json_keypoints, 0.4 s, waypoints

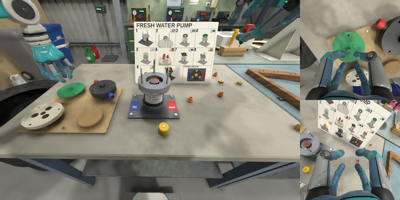R 450 -215 286, 70 10 -71, -15 -95 -29, 40, tips 0 -27 123, 27 0 123, 0 27 123, -27 0 123. L 535 374 97, 0 -1 -100, 47 -88 1, 29, tips 0 21 123, 21 0 123, 0 -21 123, -21 0 123. Base. Head 1 42. Camera 160 1 313, 74 1 -67, 1 -100 0
{"right": {"points": [365.6, -227.2, 371.2, 454.3, -186.2, 295.2, 445.1, -243.2, 277.8], "thumb": [0.0, -27.1, 123.2], "index": [26.8, 0.0, 123.1], "middle": [0.0, 26.6, 122.7], "ring": [-26.9, 0.0, 123.0]}, "left": {"points": [534.8, 374.9, 216.9, 546.0, 352.2, 97.1, 523.1, 395.3, 96.8], "thumb": [0.0, 21.1, 122.9], "index": [21.2, 0.0, 123.3], "middle": [0.0, -21.2, 123.2], "ring": [-21.1, 0.0, 123.1]}, "base": [0.0, 0.0, 0.000], "head": [0.012, 0.738]}

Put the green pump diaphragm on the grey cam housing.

{"right": {"points": [365.5, -227.3, 371.3, 454.1, -186.2, 295.3, 445.0, -243.4, 277.8], "thumb": [0.0, -26.6, 123.4], "index": [26.6, 0.0, 123.1], "middle": [0.0, 26.7, 122.7], "ring": [-26.7, 0.0, 123.1]}, "left": {"points": [538.4, 377.7, 165.5, 549.8, 355.4, 45.7, 527.4, 398.5, 45.4], "thumb": [0.0, 21.8, 122.7], "index": [21.0, 0.0, 122.8], "middle": [0.0, -21.0, 122.7], "ring": [-20.8, 0.0, 123.0]}, "base": [0.1, 0.0, 0.000]}
